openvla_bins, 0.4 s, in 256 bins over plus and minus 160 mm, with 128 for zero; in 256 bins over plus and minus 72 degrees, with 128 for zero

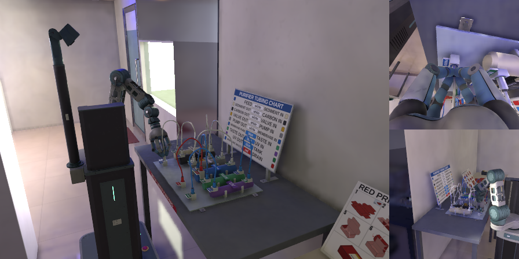R -181 144 1651, 29 94 -15, 93 -32 -20, 7, tips 0 -12 156, 10 0 156, 0 15 157, -14 0 157. Base. Camera 728, -2 -95 -32

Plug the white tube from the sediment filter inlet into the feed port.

128 130 129 128 128 128 0 128 128 128 128 128 128 128 128 128 128 128 128 128 128 128
